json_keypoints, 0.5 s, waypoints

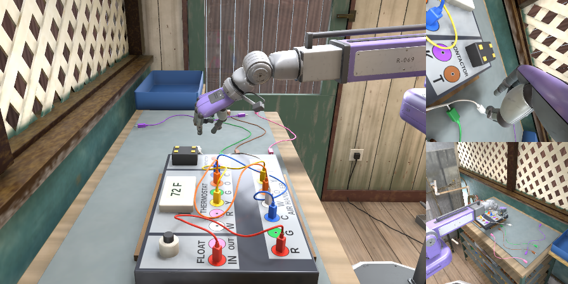R 736 -7 103, 12 -43 -89, 96 28 0, 10, tips 15 27 122, 15 67 123, 6 36 87, -9 31 78, -18 32 70. Base. Camera 738 908 467, -2 -92 -40, -100 2 0
{"arm": {"points": [721.3, 44.6, 210.1, 721.7, -11.4, 102.9, 750.1, -3.3, 102.9], "thumb": [15.3, 27.1, 122.2], "index": [15.3, 67.4, 122.6], "middle": [6.1, 36.0, 87.0], "ring": [-8.6, 31.1, 78.3], "little": [-18.1, 31.9, 70.3]}, "base": [0.0, 0.0, 0.000]}

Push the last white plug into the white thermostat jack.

{"arm": {"points": [742.7, 2.1, 173.9, 745.0, -59.9, 70.1, 773.3, -51.9, 70.2], "thumb": [15.6, 27.2, 121.8], "index": [15.3, 68.2, 122.6], "ring": [-8.7, 31.0, 77.2], "little": [-17.6, 32.3, 70.2]}, "base": [-0.1, 0.1, 0.000]}
